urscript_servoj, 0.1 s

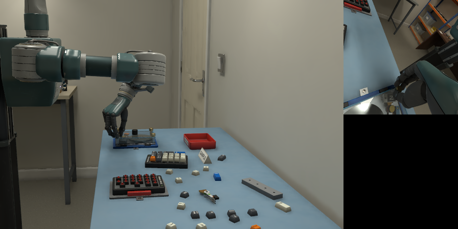R joints 88 3 -101 102 -64 100 56, 306 64 903, 0 0 -100, -73 -68 0, 7, tips 17 34 124, 24 56 125, 6 56 126, -10 40 60, -21 40 54. Torso joints 678. Base. Camera 297 -1285 1246, 15 97 -20, 99 -15 1
servoj([1.5279, 0.0574, -1.7715, 1.7768, -1.1224, 1.7525, 0.9803])
rq_move(237)
set_thumb([0.017, 0.034, 0.124])
set_index([0.024, 0.056, 0.125])
set_middle([0.006, 0.056, 0.126])
set_ring([-0.010, 0.040, 0.060])
set_little([-0.021, 0.040, 0.054])
set_torso([0.678])
set_base([0.000, 0.000, 0.0000])

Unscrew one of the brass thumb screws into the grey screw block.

servoj([1.5929, -0.0408, -1.8132, 1.8363, -1.2266, 1.8541, 0.6647])
rq_move(255)
set_thumb([0.014, 0.047, 0.120])
set_index([0.022, 0.048, 0.122])
set_middle([0.006, 0.049, 0.122])
set_ring([-0.010, 0.041, 0.058])
set_little([-0.021, 0.041, 0.053])
set_torso([0.672])
set_base([0.000, 0.000, -0.0001])
